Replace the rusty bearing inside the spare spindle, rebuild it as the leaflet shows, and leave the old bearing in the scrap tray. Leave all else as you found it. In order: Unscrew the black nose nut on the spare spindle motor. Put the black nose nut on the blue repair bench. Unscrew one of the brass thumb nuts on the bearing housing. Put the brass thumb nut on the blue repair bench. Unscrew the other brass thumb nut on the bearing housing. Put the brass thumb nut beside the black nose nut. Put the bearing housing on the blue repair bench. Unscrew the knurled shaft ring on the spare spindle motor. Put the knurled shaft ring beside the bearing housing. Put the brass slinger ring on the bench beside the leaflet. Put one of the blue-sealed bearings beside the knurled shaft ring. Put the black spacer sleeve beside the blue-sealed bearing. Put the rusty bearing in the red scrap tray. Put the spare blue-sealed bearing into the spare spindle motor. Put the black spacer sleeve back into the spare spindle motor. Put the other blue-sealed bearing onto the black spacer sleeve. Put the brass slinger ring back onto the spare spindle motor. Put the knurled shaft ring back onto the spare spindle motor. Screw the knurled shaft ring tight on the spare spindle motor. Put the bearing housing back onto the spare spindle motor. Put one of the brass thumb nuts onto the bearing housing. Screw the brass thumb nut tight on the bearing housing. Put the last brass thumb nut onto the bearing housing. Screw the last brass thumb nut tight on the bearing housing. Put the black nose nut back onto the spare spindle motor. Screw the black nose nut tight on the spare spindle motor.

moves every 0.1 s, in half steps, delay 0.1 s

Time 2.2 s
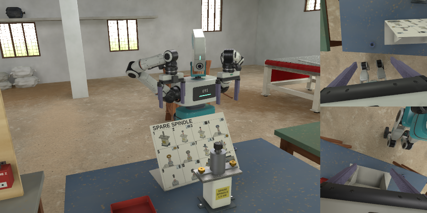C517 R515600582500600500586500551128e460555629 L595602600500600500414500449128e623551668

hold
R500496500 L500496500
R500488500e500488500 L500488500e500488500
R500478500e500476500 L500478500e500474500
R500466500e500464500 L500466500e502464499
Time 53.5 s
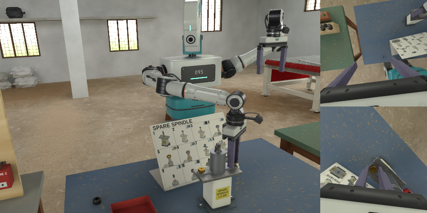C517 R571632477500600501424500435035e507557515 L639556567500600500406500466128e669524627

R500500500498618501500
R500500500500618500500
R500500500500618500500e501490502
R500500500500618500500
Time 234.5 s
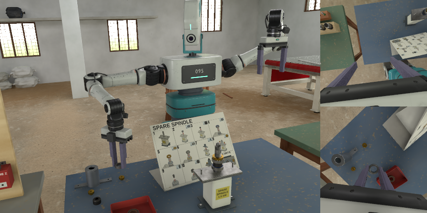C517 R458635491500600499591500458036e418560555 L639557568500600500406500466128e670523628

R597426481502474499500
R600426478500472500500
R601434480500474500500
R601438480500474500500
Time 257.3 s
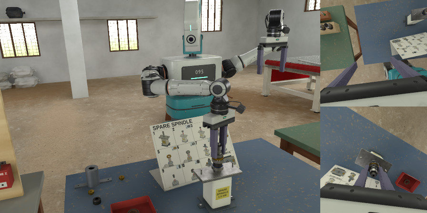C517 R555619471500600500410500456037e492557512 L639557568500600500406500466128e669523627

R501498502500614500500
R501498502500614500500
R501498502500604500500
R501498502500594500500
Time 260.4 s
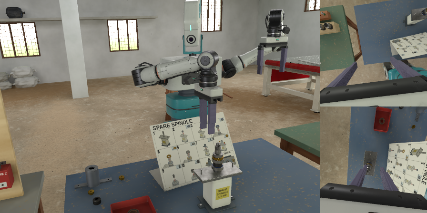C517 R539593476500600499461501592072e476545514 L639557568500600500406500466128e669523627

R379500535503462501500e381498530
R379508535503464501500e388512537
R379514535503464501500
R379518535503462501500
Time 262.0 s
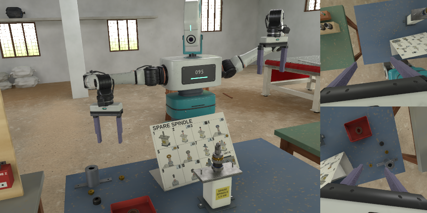C517 R438620505500600500400500505082e411560575 L639557568500600500406500466128e669524627

R408574527500464500500e492506556 Le501502497
R417582524500464500500e497504541
R436582518500468500500
R456576513499472503500
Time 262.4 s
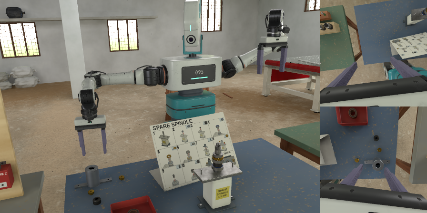C517 R420637511501600500402501479082e410561584 L639557568500600500406500466128e670524627

R477558508499480503500
R492540503498488501500
R497520499500494500500
hold
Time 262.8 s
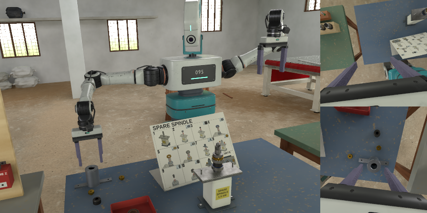C517 R417647512500600500405500468082e410560584 L639557568500600500406500466128e670524627

hold
hold
hold
R502516499
R501534497
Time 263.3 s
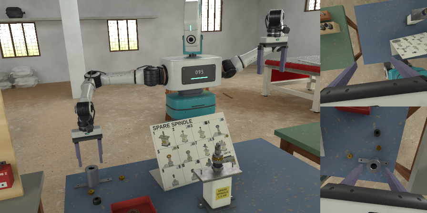C517 R417647511500600500405500468082e410560583 L639557568500600500406500466128e670524627

R499550498
R500554500
R500544500
R500528500498498501500
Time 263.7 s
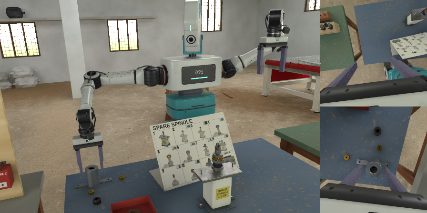C517 R417657511500600501405500468082e410560579 L639557568500600500406500466128e670524627

R500514500
R500504500500500500460
R500500500500500500460
R500500500500500500460
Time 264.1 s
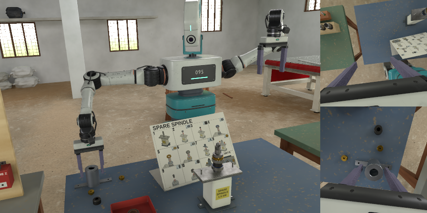C517 R417660511500600500405500468082e410560579 L639557568500600500406500466128e670524627

hold
R500500500500500500460
R500500500500500500490
R500496500500500500490
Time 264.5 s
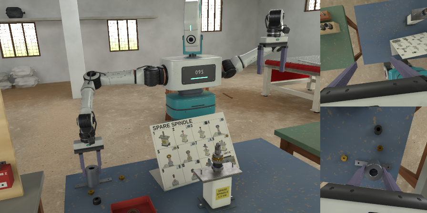C517 R417660511500600500405500468060e410560579 L639557568500600500406500466128e670524627

R500482500500500500490e499504511
R502462499e498506518
R513438495e497502522
R529416492e498502513
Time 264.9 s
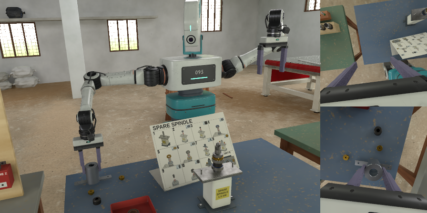C517 R418653511500600500405500468060e410561582 L639556568500600500406500466128e670524627

R548404486
R567404481
R583408476
R592414473
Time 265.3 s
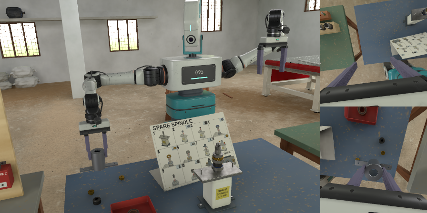C517 R431632507500600500405499468060e410560579 L639557568500600500406500466128e670524627

R597422473
R598426472
R602430471
R605434468
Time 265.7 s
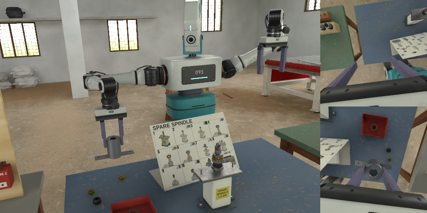C517 R453616501500600500405500468060e414559564 L639557568500600500406500466128e670524627

R607438467
R608440469
R608444469e555472415
R610448469
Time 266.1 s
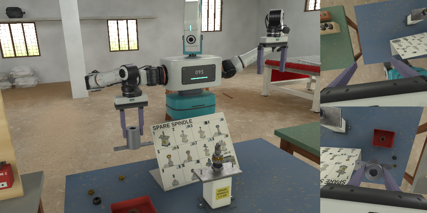C517 R476603494500600501405500468060e425555544 L639556568500600500406500466128e670524627

R612448468
R614452469
R614454467
R614458467e589456446
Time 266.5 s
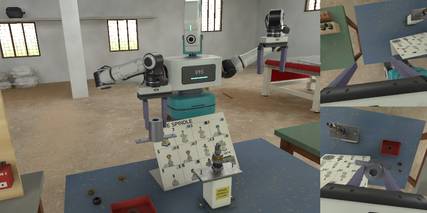C517 R501592487499600501405500468060e443548527 L639557568500600500406500466128e670524627

R615462467e598450454
R615464467e605458460
R617470466e611470466
R619476465e616476475
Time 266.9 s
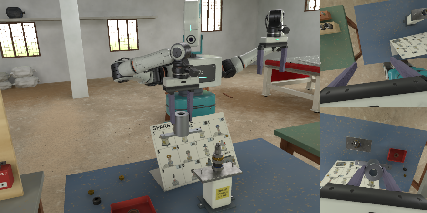C517 R527585480499600501405500468060e466539518 L639557568500600500406500466128e670524627

R617488466e619482484
R611500466
R588518472
R563534480
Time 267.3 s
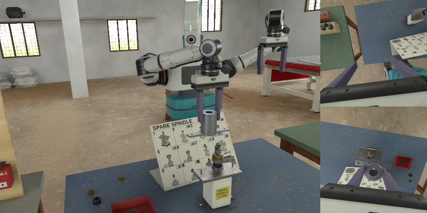C517 R550585473499600501405500467060e492537515 L640557568500600500406500466128e670524627

R533546486
R511552494
R501546497
R497536499
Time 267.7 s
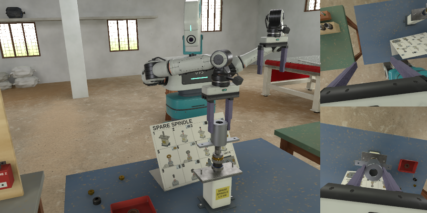C517 R555596471500600500405500467060e495542514 L639557567500600500406500466128e670524627

R498518501
hold
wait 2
R500498500
R500506500
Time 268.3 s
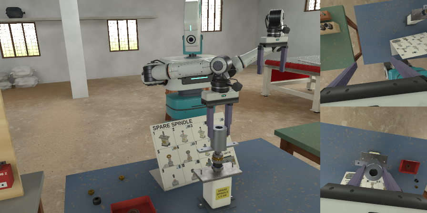C517 R555598471500600500405500468060e494543514 L639557568500600500406500466128e670524627

R500522500
R498534501
R498536501
R500534500
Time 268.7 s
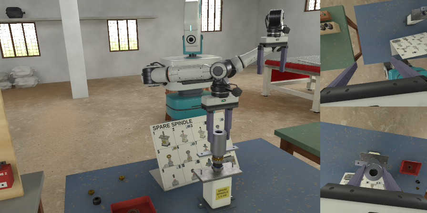C517 R555605471500600500405500467060e493547513 L639557568500600500406500466128e670524627

R500532500
R500532500
R500530500
R500530500
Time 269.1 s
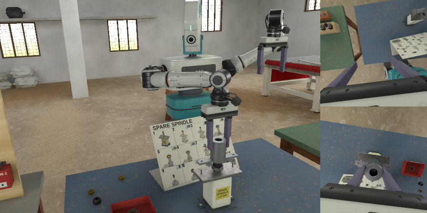C517 R555612471500600500405500468060e492550513 L639557568500600500406500466128e670524627

R500532500
R500532500
R500530500
R498526501
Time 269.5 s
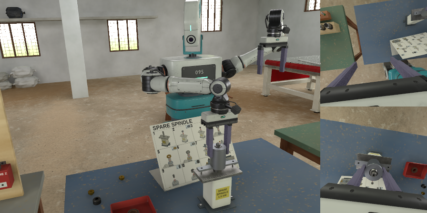C517 R555620471500600500405500467060e492554512 L639557568500600500406500466128e670524627

R500520500
R501512502
R501504502
hold
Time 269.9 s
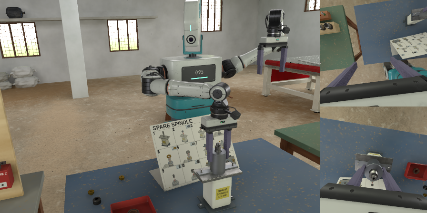C517 R555623471500600500405500468060e492555512 L639557568500600500406500466128e670524627

hold
R500504500500500500518
hold
hold
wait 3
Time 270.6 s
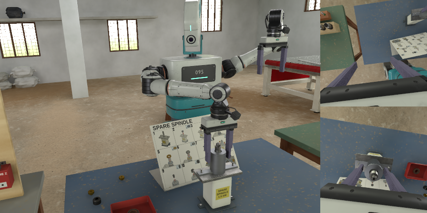C517 R555623471500600500405500467078e492555512 L639557568500600500406500466128e670524627

R500490500
R500474500
R500454500
R500434500
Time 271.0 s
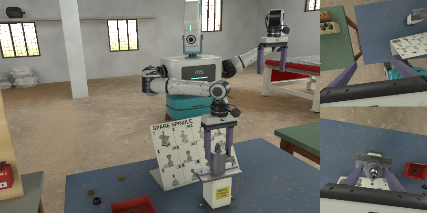C517 R555618471500600500405500468078e492553512 L639557568500600500406500466128e670524627

R500420500500500500460
R498416501500498500500
R489426504500492500500
R470442506500486500500
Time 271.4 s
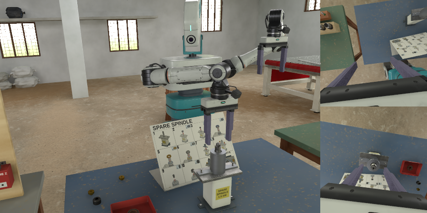C517 R554601472500600500406500465078e492545514 L640557568500600500406500466128e670524627

R443460507500482500500
R415476510500476500500
R395492515503470501500
R386504518503468501500
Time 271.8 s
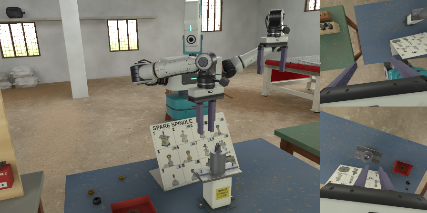C517 R537595474500600499414500449038e475543515 L639557568500600500406500466128e670524627

R383516517503468501500
R383524517501468502500
R383528517500468500500
R385532516502468499500e404518548
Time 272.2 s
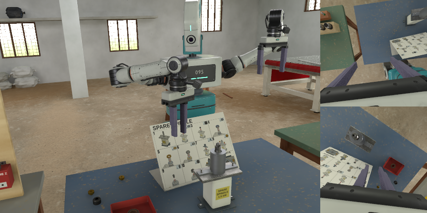C517 R511599478500600499429499429038e452548522 L639557568500600500406500466128e670524627

R387536516503466501500
R388538518503466501500
R388544518501468502500
R389546517501468502500
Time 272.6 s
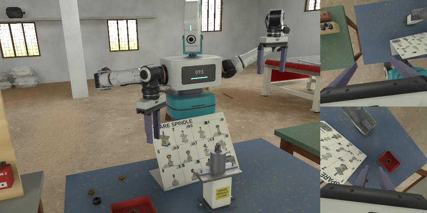C517 R486608481501600499449500414038e433553534 L639557568500600500406500466128e670524627

R391548516501468502500
R393550516501468502500
R395552515500468500500
R395556515500466500500
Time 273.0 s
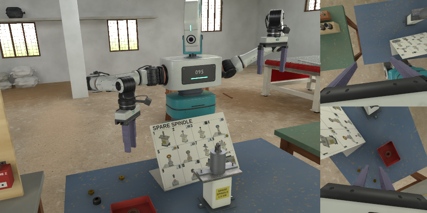C517 R463619485500600499472500404038e422558548 L639557568500600500406500466128e670524627

R397560514501466502500
R399564514501468502500
R403568514500468500500
R408574515500466500500
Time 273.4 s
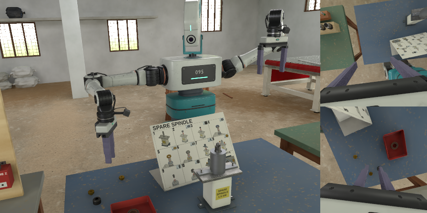C517 R441633488501600500496500400038e416560559 L639557568500600500406500466128e670524627

R413580513500466500500
R421586510498468501500
R436586509499470503500
R454580507499474503500
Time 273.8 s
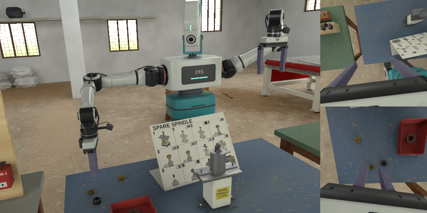C517 R423651491500600500521500402038e415560561 L639557568500600500406500466128e670524627

R473564503498480501500
R489546499500486500500
R496528499500492500500
hold
